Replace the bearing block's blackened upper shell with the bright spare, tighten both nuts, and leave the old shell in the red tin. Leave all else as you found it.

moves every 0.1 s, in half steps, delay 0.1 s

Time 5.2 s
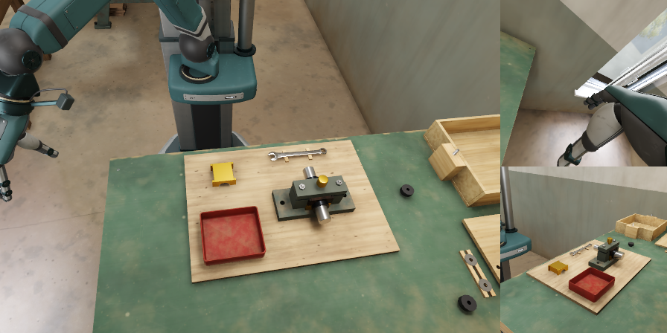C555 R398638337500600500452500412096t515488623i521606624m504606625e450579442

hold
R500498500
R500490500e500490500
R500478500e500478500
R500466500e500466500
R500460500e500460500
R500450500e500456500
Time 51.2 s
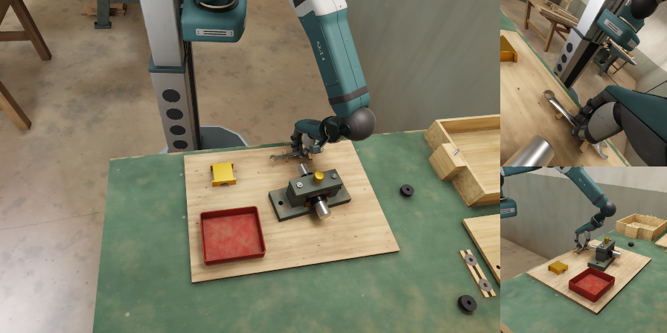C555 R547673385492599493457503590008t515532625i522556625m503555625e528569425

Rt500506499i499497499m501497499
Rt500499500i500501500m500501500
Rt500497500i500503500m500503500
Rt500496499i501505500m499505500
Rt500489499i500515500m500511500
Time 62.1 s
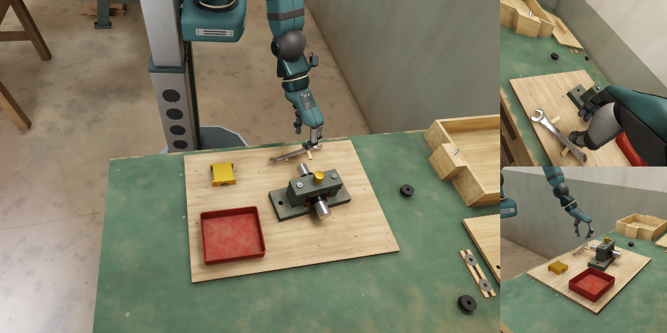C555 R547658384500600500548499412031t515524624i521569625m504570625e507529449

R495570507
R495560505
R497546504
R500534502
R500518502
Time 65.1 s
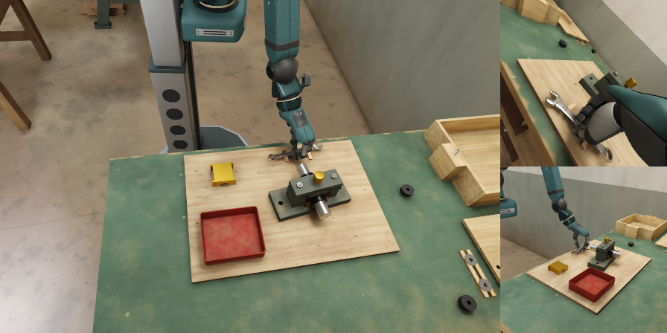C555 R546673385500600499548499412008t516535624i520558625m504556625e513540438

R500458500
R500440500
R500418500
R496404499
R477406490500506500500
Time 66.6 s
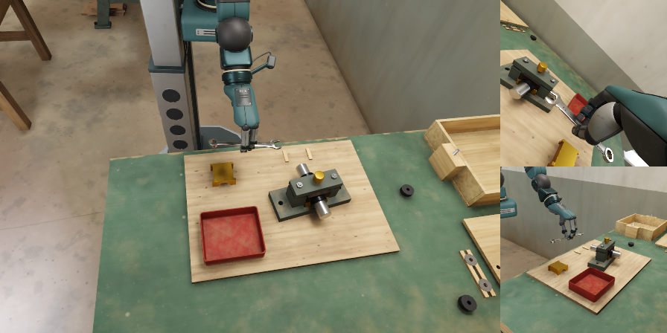C555 R506643364502599487513486402008t516535624i520558625m504556625e490524452

R400494452490520500500
R415496460492518501500
R432496467494514501500
R458498481
R481500493
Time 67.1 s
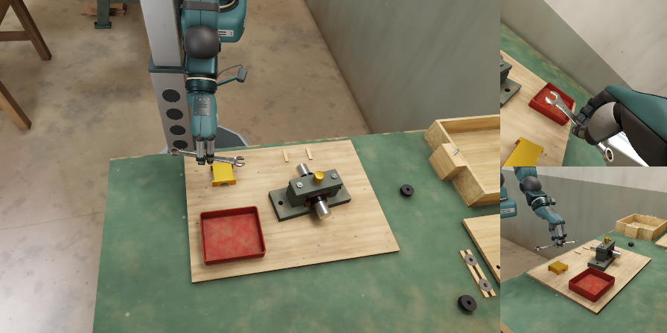C555 R486641353500598480498480402008t516535624i520558625m504556625e484527447

Rt500518494i500488495
hold
hold
hold
B503500500
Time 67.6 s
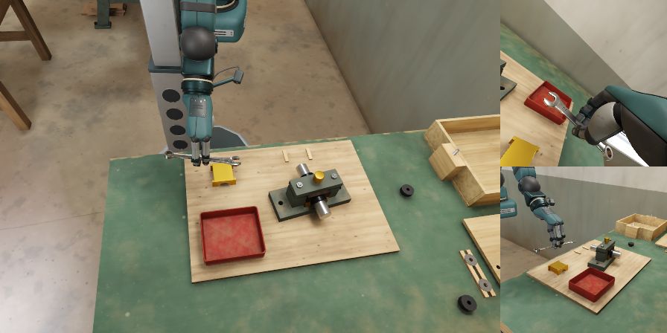C555 R484641353499598480498480402008t515534624i521557624m504556625e483527447

B511500500
B522500500
B534500500
B545500500
B554500500
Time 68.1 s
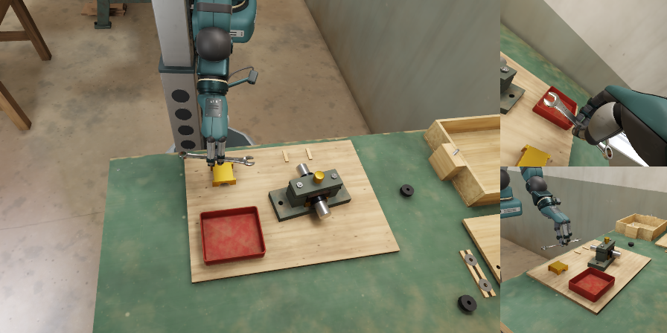C555 R495641353499598480498480402008t515534624i521557624m504556625e491527447

B561500500
B566500500
B569500500
Rt502519493i499490496m500493497 B569500500
B567500500
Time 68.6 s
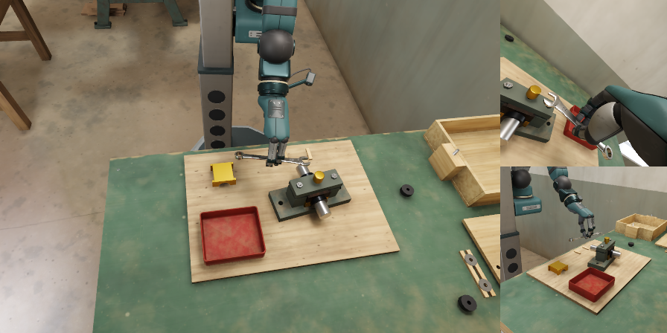C555 R527641354499598480498480402008t515534624i521557624m504556625e522527448

B562500500
B556500500
B548500500
B538500500
B526500500
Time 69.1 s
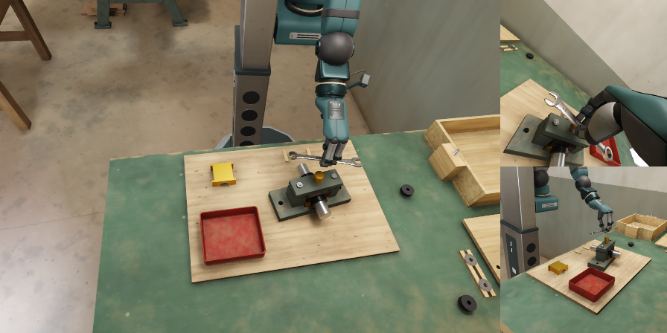C555 R557641355499598480498480402008t515534624i520558624m503557625e553527449

B513500500
hold
hold
hold
hold
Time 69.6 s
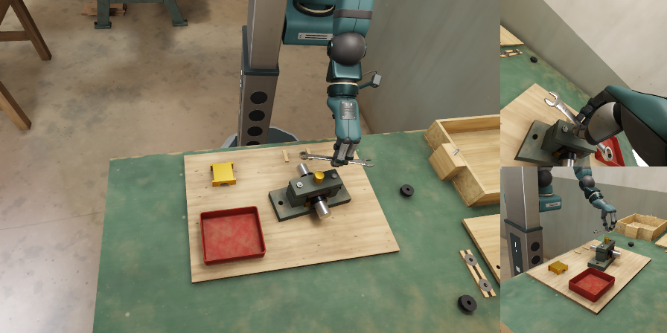C555 R561641355499598480498480402008t515534624i520558624m503557625e560527449

R478500501504506499500
R450502498506512499500
R426504496509516497500
R413504497511518498500
R403504497513522496500
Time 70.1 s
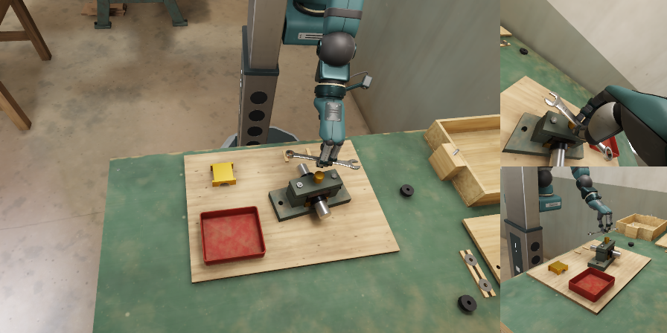C555 R551642355499599485489485402008t515534624i520558624m503557625e557527449

R397504498515522496500
R395506498513522496500
R397506498513522496500
R407516498511518496500
R425524498509514497500
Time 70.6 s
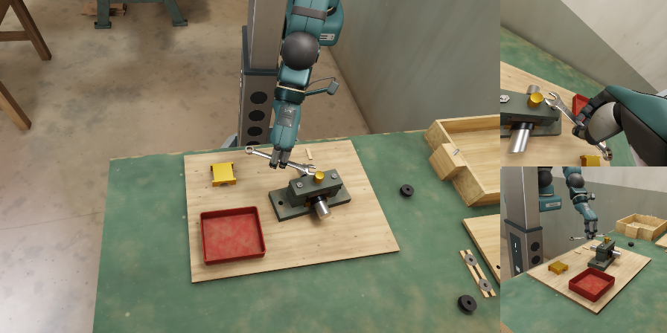C555 R526644354502600496470497405008t515534624i520558624m503557625e548530446

R455536501504508499500
R480536501
R496524501
hold
hold
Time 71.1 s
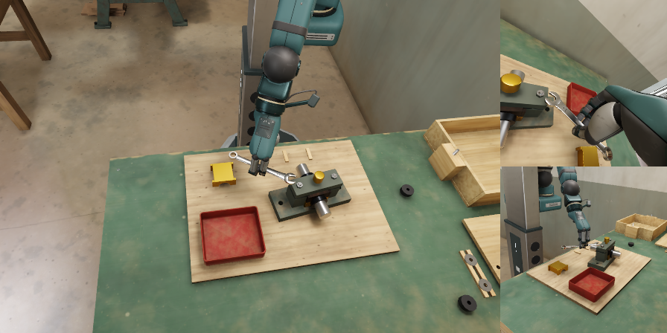C555 R518651354502600499465500406008t515534624i520558624m503557625e543535441

hold
R500508498503504496500
R503518496503508492500
R505520495
R509516497501504496500
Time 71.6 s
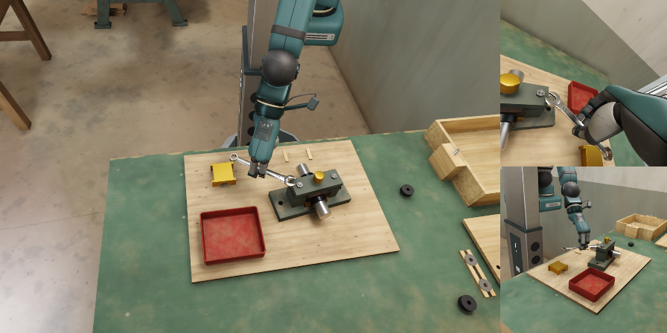C555 R519654354505600501462503408008t515534624i520558625m503557625e543536440

R510508500
R510504500
R509500497
R507500495500498500500
R505498493499494504500
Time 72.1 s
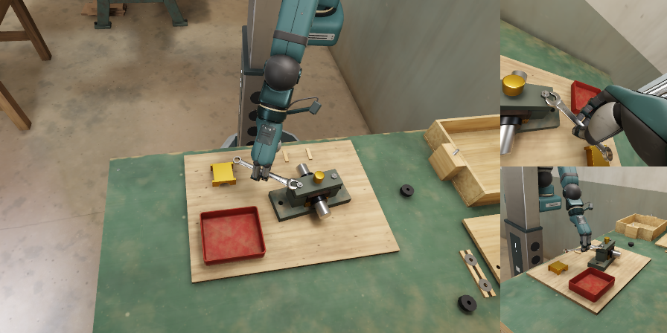C555 R521655353507600500461503408008t515534624i520558625m503557625e543538438

R505496493501490506500
R509498497500498502500
R511502506499508494500
R513504510498516490500
R511504508498516490500
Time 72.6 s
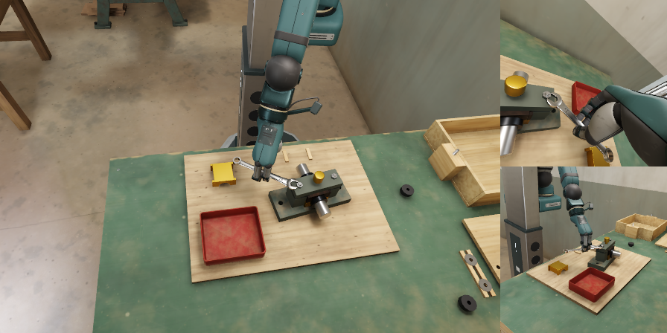C555 R521655353508600500461503408008t513534624i520558625m503557626e544538438

R508500499499504496500
R501496492501490506500
R502494488502482511500
R502494490502484511500
R504500499500498500500
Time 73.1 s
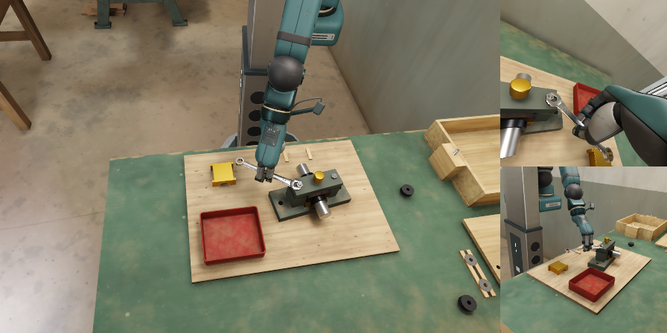C555 R523655352506600500464503407008t514534624i520558625m503557625e544538438

R505504507499512492500
R505504507499512492500
Rt503519493m501492496
hold
hold
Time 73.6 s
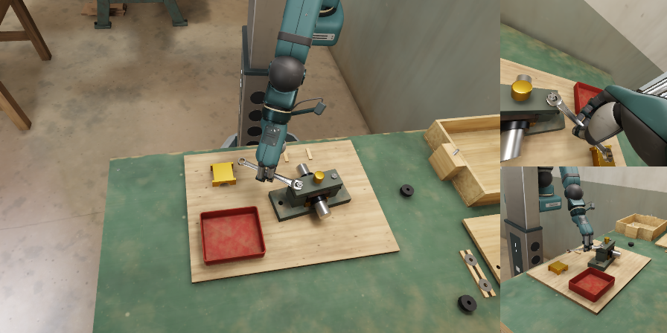C555 R524656353509600500460504409008t515534624i520558625m504557625e544537438

R502496500501492506500
R504492499502482512500
R506490499503474517500
R506488499503472519500
R506488499505472517500
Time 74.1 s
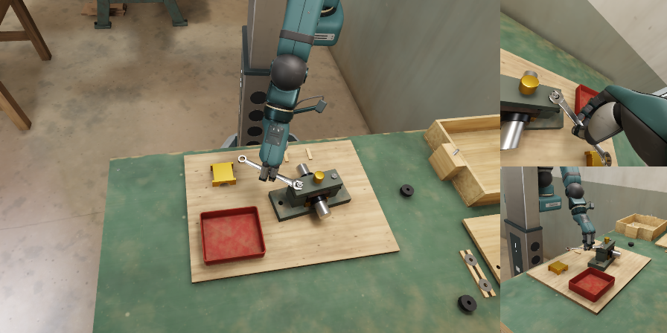C555 R524654353501600502472502404008t516534624i520559625m504556625e545537438

R506490501506476515500
R504494501503486509500
hold
R502498500t498518493i500486495m500495498
hold
R501498494
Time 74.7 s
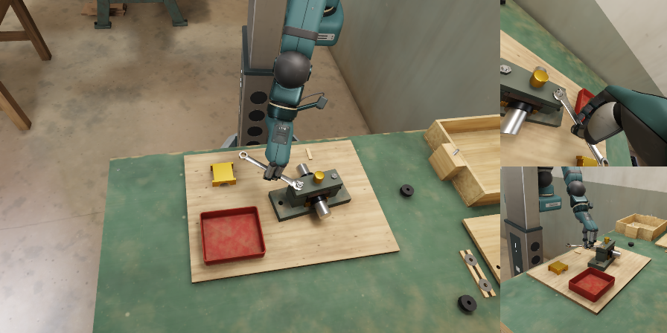C555 R524652353491600504485502401008t518535624i520560625m504555625e546536439

R494498463496500501500
R489498431490500502500
R490496434490500502500i500490496m501496498
R497498455494500501500t500523492i500495498m501498499
R499498480496500499500
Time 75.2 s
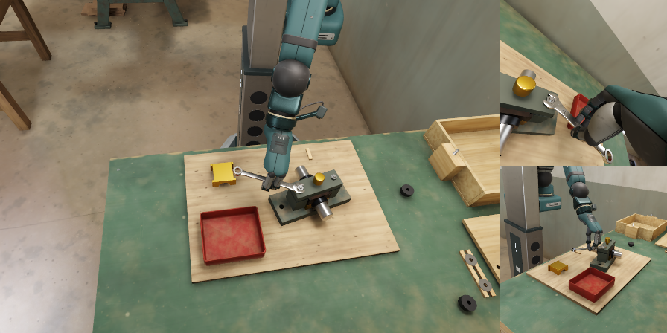C555 R523652344491600500485498401008t515531624i520554624m504554624e545540435

Rt501523492m500496498
hold
hold
R498498500
R499498506
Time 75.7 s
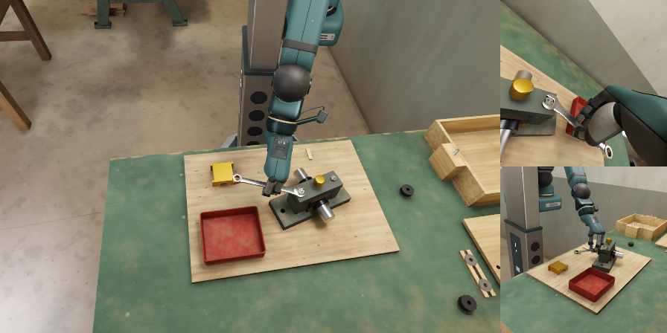C555 R523652342491600499485497401009t514532624i521555624m504555625e545541434

R497500504500500500500
R494498501t502521492i500492497m501493497
R490498500500502500500
R488498500
hold
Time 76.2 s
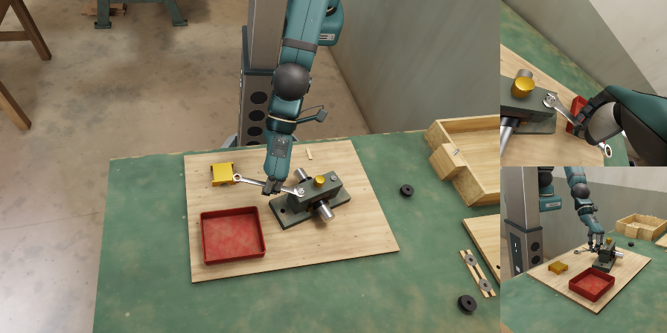C555 R523652343491600499485497401008t516534624i521557624m505557625e545540435

hold
hold
R493498503
R495498505
R494498499
R497498491
